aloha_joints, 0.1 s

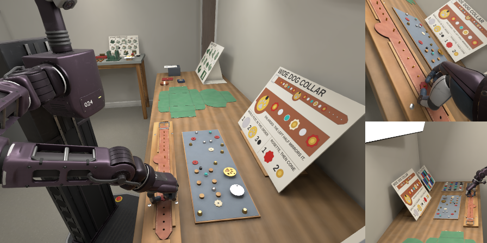R joints 96 65 -120 107 90 -30 -8, 477 -216 899, 0 0 -100, 69 72 0, 8, tips 15 24 91, 15 53 92, 5 36 58, -8 35 51, -18 34 46. Torso joints 671. Camera 642 -545 1339, -26 84 -48, 96 28 -4
[1.679, 1.135, -2.086, 1.867, 1.578, -0.520, -0.133, 0.10, 0.015, 0.024, 0.091, 0.015, 0.053, 0.092, 0.005, 0.036, 0.058, -0.008, 0.035, 0.051, -0.018, 0.034, 0.046, 0.671]

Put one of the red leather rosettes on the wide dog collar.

[1.691, 1.143, -2.081, 1.876, 1.582, -0.535, -0.132, 0.17, 0.015, 0.021, 0.091, 0.015, 0.057, 0.092, 0.005, 0.037, 0.059, -0.008, 0.035, 0.051, -0.018, 0.034, 0.047, 0.671]
